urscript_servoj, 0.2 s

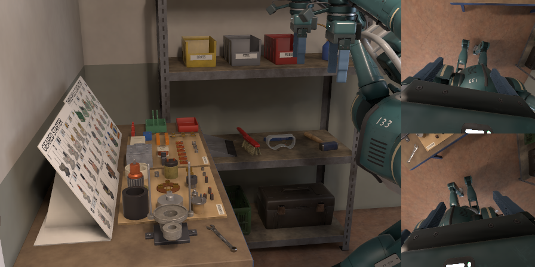R joints 163 26 -118 82 -29 110 -129, 322 -141 416, 0 0 -100, 0 -100 0, 110. L joints 165 28 -109 89 -25 111 -118, 261 120 419, 0 0 -100, 0 -100 0, 110. Torso joints 255. Base. Camera 477 1216 625, 9 -94 -32, -100 -10 -1
servoj([2.8461, 0.4509, -2.0566, 1.4317, -0.5036, 1.9273, -2.2512]) # right
rq_move(0) # right
servoj([2.8874, 0.4904, -1.9077, 1.5583, -0.4296, 1.9365, -2.0548]) # left
rq_move(0) # left
set_torso([0.255])
set_base([0.000, 0.000, 0.0000])

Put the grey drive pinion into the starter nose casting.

servoj([2.8458, 0.4486, -2.0563, 1.4300, -0.5027, 1.9281, -2.2506]) # right
servoj([2.8874, 0.4928, -1.9079, 1.5594, -0.4293, 1.9366, -2.0552]) # left
set_base([0.049, 0.025, 0.0487])
